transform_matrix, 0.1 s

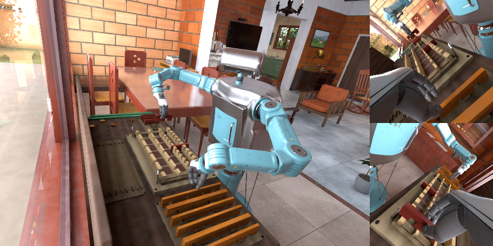R 451 -219 117, 0 -1 -100, 1 100 -1, 5, tips 15 36 124, 24 56 126, 7 56 125. L 514 314 56, 0 0 -100, 0 100 0, 16, tips 15 -31 124, 24 -62 125, 7 -63 125. Base. Camera 907 827 586, -47 -79 -40, -88 46 13
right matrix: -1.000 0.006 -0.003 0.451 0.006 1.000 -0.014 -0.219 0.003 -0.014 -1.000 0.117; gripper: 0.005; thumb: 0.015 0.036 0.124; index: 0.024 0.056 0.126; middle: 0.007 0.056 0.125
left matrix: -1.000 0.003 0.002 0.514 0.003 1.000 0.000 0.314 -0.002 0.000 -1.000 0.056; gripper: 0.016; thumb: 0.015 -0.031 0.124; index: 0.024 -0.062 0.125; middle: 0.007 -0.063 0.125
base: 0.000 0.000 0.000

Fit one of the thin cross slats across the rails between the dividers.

right matrix: -1.000 0.007 -0.003 0.446 0.007 1.000 -0.007 -0.163 0.003 -0.007 -1.000 0.118; gripper: 0.000; thumb: 0.016 0.049 0.120; index: 0.023 0.050 0.123; middle: 0.005 0.049 0.122
left index: 0.023 -0.063 0.125
